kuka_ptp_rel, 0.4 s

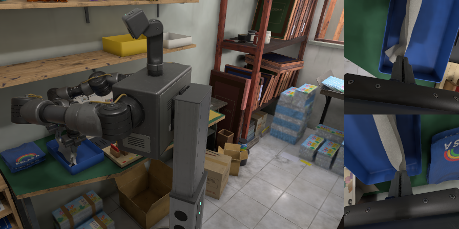R joints 83 -15 -123 27 -63 7 -17, 702 -51 116, 29 -12 -95, 38 92 0, 2. L joints 87 6 -112 98 -61 -23 -23, 520 24 114, 29 -12 -95, -38 -92 0, 2. Torso joints 822. Base. Camera -358 845 895, 33 -83 -46, -93 -38 2

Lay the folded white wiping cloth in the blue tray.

R: PTP_REL {A1 -2.30, A2 2.86, A3 0.11, A4 -0.08, A5 1.43, A6 2.18, A7 -2.13}
R: GRIP(0.0)
L: PTP_REL {A1 -3.10, A2 -4.67, A3 -0.60, A4 -6.72, A5 -0.13, A6 2.53, A7 -1.23}
L: GRIP(0.0)
